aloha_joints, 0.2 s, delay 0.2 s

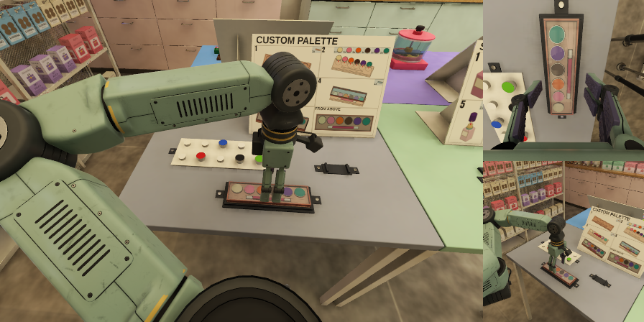R joints -65 110 70 131 62 91 20, 551 -39 72, 0 0 -100, -100 0 0, 72. Torso joints 564. Camera 236 6 473, 68 5 -73, 7 -100 0
[-1.131, 1.917, 1.225, 2.289, 1.087, 1.588, 0.350, 0.60, 0.564]

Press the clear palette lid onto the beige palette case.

[-1.154, 1.979, 1.057, 2.217, 0.935, 1.693, 0.360, 0.60, 0.563]
